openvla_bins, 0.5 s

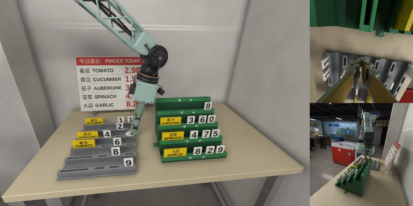R -95 119 704, -27 89 37, 12 41 -90, 5. Base. Camera 456, 1 -91 -41

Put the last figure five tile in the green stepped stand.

129 91 111 128 128 128 0 128 128 128
